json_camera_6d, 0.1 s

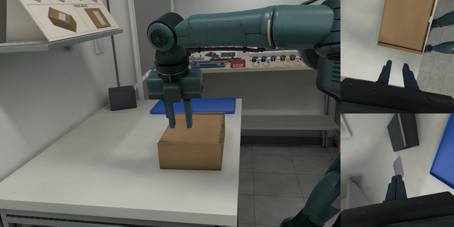R -63 -176 1264, -84 54 6, 53 78 32, 0. L 24 18 718, 14 83 54, 97 -1 -23, 28. Base. Camera 387, -8 -95 -31
{"right": {"position": [-0.063, -0.176, 1.264], "rotation": [-0.129, -0.302, 0.944, 0.532, 0.783, 0.323], "gripper": 0.000}, "left": {"position": [0.024, 0.018, 0.718], "rotation": [0.184, -0.557, 0.810, 0.973, -0.013, -0.231], "gripper": 0.028}, "base": [0.000, 0.000, 0.000]}

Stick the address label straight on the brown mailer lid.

{"right": {"position": [-0.045, -0.164, 1.213], "rotation": [-0.086, -0.306, 0.948, 0.532, 0.791, 0.303], "gripper": 0.000}, "left": {"position": [0.024, 0.019, 0.718], "rotation": [0.184, -0.557, 0.810, 0.973, -0.013, -0.230], "gripper": 0.028}, "base": [0.000, 0.000, 0.000]}
